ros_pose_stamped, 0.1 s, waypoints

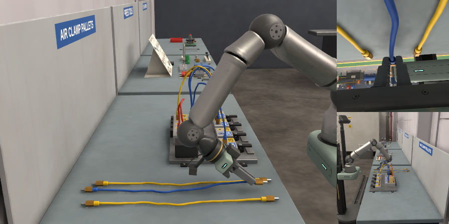R 389 212 40, -77 0 -64, 0 -100 -1, 10. Base. Camera 587 1189 552, 3 -95 -30, -100 -3 -2
pose: {position: {x: 0.3893, y: 0.2118, z: 0.0403}, orientation: {x: -0.905, y: -0.003, z: 0.426, w: 0.002}}
gripper: {position: 0.0099}
base: {forward: 0.0000, left: 0.0000, turn_left: 0.000}

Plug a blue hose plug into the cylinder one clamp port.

pose: {position: {x: 0.3691, y: 0.1339, z: 0.1249}, orientation: {x: -0.976, y: -0.111, z: 0.184, w: -0.017}}
gripper: {position: 0.0002}
base: {forward: 0.0000, left: -0.0003, turn_left: 0.001}
